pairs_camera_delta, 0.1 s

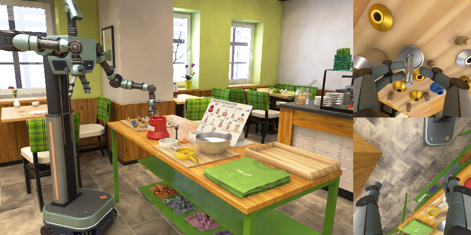R -520 -135 1445, -1 98 21, 29 -20 94, 126, tips 0 -75 146, 12 74 147, -12 74 147. L -214 -20 2375, -1 98 21, -29 20 -94, 26, tips 0 22 129, 12 -21 131, -12 -21 131. Base. Camera 562, 0 -98 -21

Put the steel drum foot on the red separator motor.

R: position x=+0 y=+0 z=+0 rotation rx=+0.0 ry=+0.0 rz=-0.1 | L: position x=-1 y=-1 z=+5 rotation rx=+0.0 ry=+0.0 rz=-0.1 grip=+1 thumb thumb_x=+0 thumb_y=+0 thumb_z=+0 index index_x=+0 index_y=+0 index_z=-1 middle middle_x=+0 middle_y=+1 middle_z=-1 | base forward=+0 left=+0 turn_left=+0.0
